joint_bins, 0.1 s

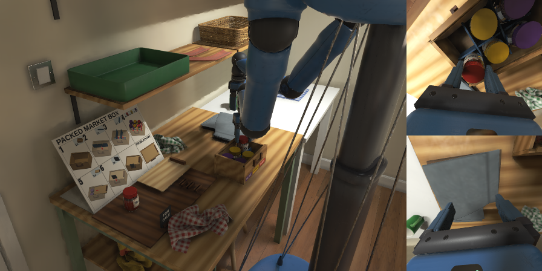R joints 7 26 78 0 -103 -26, 584 -281 177, 0 0 -100, -33 94 0, 94. L joints -46 19 75 0 -94 14, 409 -127 110, 0 0 -100, 53 85 0, 49. Torso joints 792. Base. Camera -367 870 815, 63 -61 -48, -69 -72 0

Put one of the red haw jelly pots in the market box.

128 128 128 128 128 128 255 128 128 125 128 132 128 106 128 128 128 128
